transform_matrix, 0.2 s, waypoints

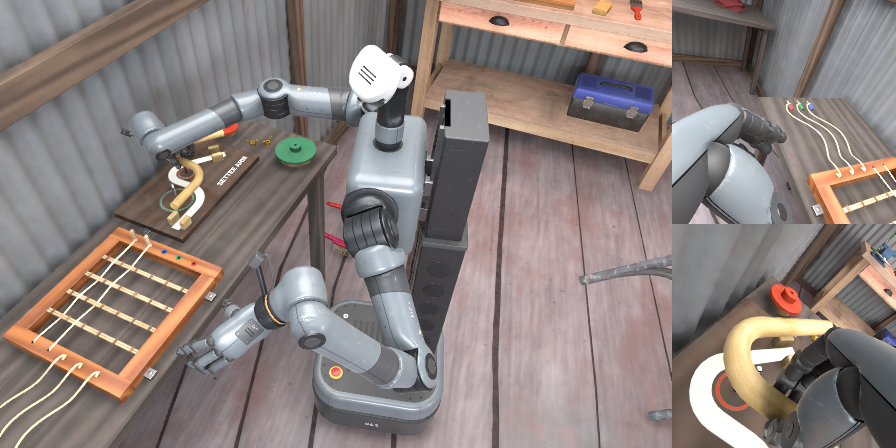R 679 -171 112, -1 0 -100, -24 -97 0, 19, tips 17 29 123, 25 65 124, 6 65 124, -14 43 56. L 335 479 277, 70 -35 -63, -36 -93 12, 96, tips 17 13 122, 29 -106 123, 6 -107 125, -18 -107 121. Base. Camera 25 932 1077, 11 -68 -72, -99 -16 1
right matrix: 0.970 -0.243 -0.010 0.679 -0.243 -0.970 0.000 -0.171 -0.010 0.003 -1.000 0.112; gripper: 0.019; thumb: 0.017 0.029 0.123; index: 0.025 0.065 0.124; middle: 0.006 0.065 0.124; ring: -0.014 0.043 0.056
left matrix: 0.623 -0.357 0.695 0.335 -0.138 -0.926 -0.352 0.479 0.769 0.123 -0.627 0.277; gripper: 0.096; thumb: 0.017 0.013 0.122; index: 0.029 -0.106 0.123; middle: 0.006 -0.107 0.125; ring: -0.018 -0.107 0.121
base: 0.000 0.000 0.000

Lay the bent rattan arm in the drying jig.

right matrix: 0.958 -0.285 -0.010 0.682 -0.285 -0.959 0.000 -0.171 -0.010 0.003 -1.000 0.089; gripper: 0.005; thumb: 0.020 0.056 0.113; index: 0.024 0.050 0.120; middle: 0.006 0.051 0.118; ring: -0.013 0.043 0.056
left matrix: 0.623 -0.357 0.696 0.335 -0.138 -0.926 -0.352 0.480 0.770 0.123 -0.626 0.276
